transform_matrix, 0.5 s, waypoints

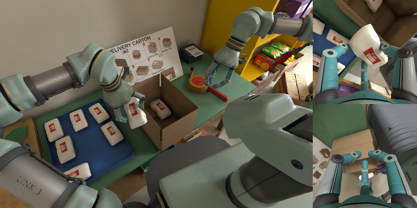R 390 -222 258, -9 41 -91, -82 49 30, 20, tips 0 -18 146, 16 9 147, -15 9 147. L 401 123 248, 3 -22 -98, -16 -96 21, 60, tips 0 43 147, 31 -21 147, -28 -18 146. Base. Camera 24 168 733, 58 -23 -78, -39 -92 -2
right matrix: -0.571 -0.816 -0.086 0.390 -0.766 0.492 0.415 -0.222 -0.296 0.303 -0.906 0.258; gripper: 0.020; thumb: 0.000 -0.018 0.146; index: 0.016 0.009 0.147; middle: -0.015 0.009 0.147
left matrix: 0.987 -0.161 0.028 0.401 -0.151 -0.965 -0.216 0.123 0.062 0.208 -0.976 0.248; gripper: 0.060; thumb: 0.000 0.043 0.147; index: 0.031 -0.021 0.147; middle: -0.028 -0.018 0.146
base: 0.000 0.000 0.000

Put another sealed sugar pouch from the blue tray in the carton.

right matrix: -0.571 -0.816 -0.086 0.390 -0.765 0.492 0.414 -0.223 -0.296 0.303 -0.906 0.257; index: 0.015 0.009 0.147
left matrix: 0.990 0.141 -0.030 0.402 0.132 -0.971 -0.201 -0.012 -0.057 0.195 -0.979 0.247; gripper: 0.045; thumb: 0.000 0.038 0.146; index: 0.029 -0.017 0.146; middle: -0.028 -0.016 0.146
